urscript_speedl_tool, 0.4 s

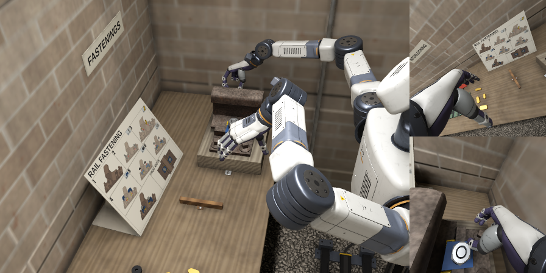R 60 1056 1487, -20 94 -28, -81 0 58, 43, tips 20 22 124, 24 80 125, 7 81 125, -10 40 66, -22 39 59. L 62 824 862, 0 100 0, 100 0 -6, 96, tips 15 12 123, 21 -106 124, 4 -106 125, -13 -107 122, -28 -104 102. Base. Camera 1223, -4 66 75, 100 6 0

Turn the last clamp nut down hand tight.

speedl(in_tool([0.045, -0.108, 0.018, 0.00, 0.00, 0.00]), a=5) # right
rq_move(113) # right
set_thumb([-0.006, -0.012, 0.000]) # right
set_index([0.000, 0.000, 0.000]) # right
set_middle([0.000, 0.000, 0.000]) # right
set_ring([0.000, 0.000, 0.000]) # right
set_little([0.000, 0.000, 0.000]) # right
speedl(in_tool([0.000, 0.000, 0.000, 0.00, 0.00, 0.00]), a=5) # left
rq_move(0) # left
set_thumb([0.000, 0.000, 0.000]) # left
set_index([0.000, 0.000, 0.000]) # left
set_middle([0.000, 0.000, 0.000]) # left
set_ring([0.000, 0.000, 0.000]) # left
set_little([0.000, 0.000, 0.000]) # left
set_base([0.000, 0.000, 0.000])
